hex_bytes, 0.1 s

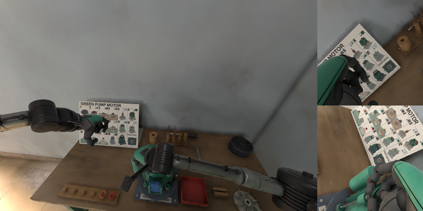R -62 480 245, 1 100 0, -62 0 78, 0, tips 12 37 107, 23 56 108, 7 45 76, -10 41 69, -21 39 62. L -237 375 319, 1 100 1, -26 1 -97, 21, tips 17 -22 106, 17 -72 107, 7 -43 74, -10 -40 66, -21 -39 60. Base. Camera 692, 0 57 82, 100 0 0

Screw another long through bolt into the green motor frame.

800800800800800800FFF8137FC7F5800800800800800800800800800800800800800800800800800800C70800800800800800800800800800800800800800800800800800800
